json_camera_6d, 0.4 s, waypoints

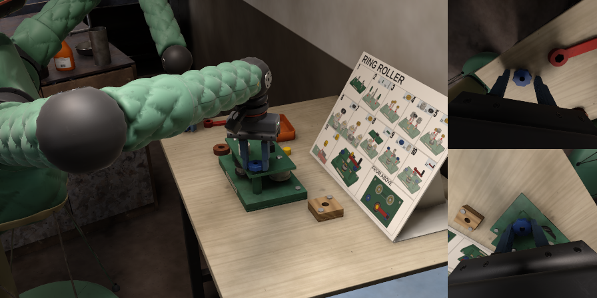R 73 34 1223, 8 88 46, -95 -8 31, 35. L -119 -72 1635, 8 88 46, 87 17 -46, 50. Camera 700, -8 -88 -46
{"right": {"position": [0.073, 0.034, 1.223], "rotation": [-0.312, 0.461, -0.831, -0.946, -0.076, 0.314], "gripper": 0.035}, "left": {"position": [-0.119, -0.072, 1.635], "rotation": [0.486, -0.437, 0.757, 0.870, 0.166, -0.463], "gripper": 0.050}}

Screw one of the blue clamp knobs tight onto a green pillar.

{"right": {"position": [0.070, 0.034, 1.223], "rotation": [-0.950, 0.199, -0.242, -0.306, -0.423, 0.853], "gripper": 0.000}, "left": {"position": [-0.119, -0.072, 1.636], "rotation": [0.486, -0.437, 0.757, 0.870, 0.166, -0.463], "gripper": 0.050}}
